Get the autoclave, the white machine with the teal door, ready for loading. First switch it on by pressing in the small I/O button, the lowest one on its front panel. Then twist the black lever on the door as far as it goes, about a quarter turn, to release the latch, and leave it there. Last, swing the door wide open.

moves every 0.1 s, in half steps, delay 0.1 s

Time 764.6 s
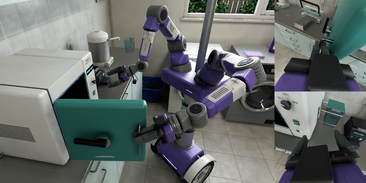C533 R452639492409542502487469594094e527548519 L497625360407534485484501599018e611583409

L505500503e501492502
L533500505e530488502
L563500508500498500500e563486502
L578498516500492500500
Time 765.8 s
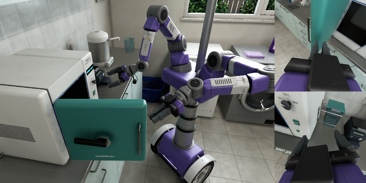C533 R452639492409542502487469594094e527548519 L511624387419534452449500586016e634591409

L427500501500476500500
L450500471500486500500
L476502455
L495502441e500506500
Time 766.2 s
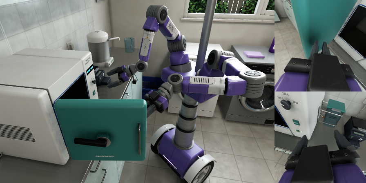C533 R452639492409542502487469594094e527547518 L498624386427534441437500578016e615596406

L504500430
L504500417
L502500416
L498500425e494502500
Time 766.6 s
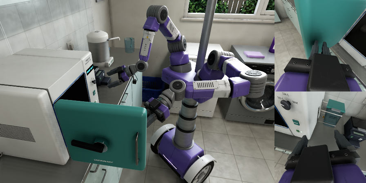C533 R452639492409542502487469594094e527548519 L498624370427534441437500578015e616595406

L494500439
L492500454
L494500466
L497500482
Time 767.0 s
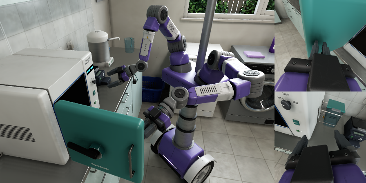C533 R452639492409542502487469594094e527548519 L497624358427534441437500578015e614595406

hold
hold
L515498514500500500540
L530496531500500500540
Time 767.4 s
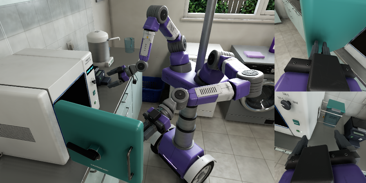C533 R452639492409542502487469594094e527548519 L497624357427534441437500578016e613595407

L543492546500500500540e548496500
L550494554500500500540e557498502
L553494559500500500540e556494504
L553494557500500500540e552488507
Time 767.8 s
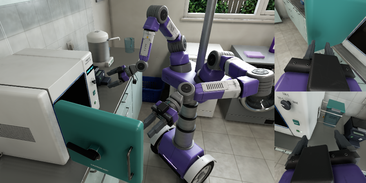C533 R452639492409542502487469594094e527548519 L507623367427534441437500578042e622594407

L544494549500500500540e544490508
L534496538500500500531
L519498521
L506500507
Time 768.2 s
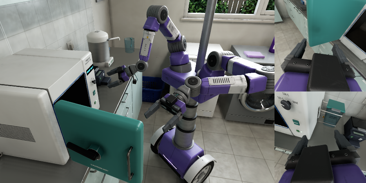C533 R452639492409542502487469594094e527548519 L515622377427534441437500578093e632592408

hold
hold
hold
hold
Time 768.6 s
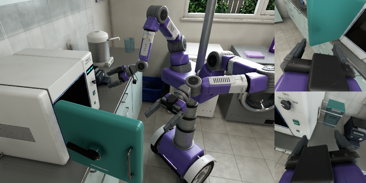C533 R452639492409542502487469594094e527548519 L516622377427534441437500578093e633591408

hold
hold
hold
hold
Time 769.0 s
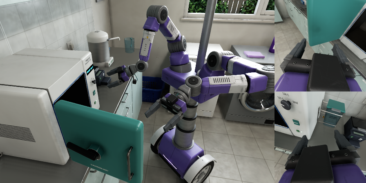C533 R452639492409542502487469594094e527548519 L515622377427534441437500578093e633591408

done
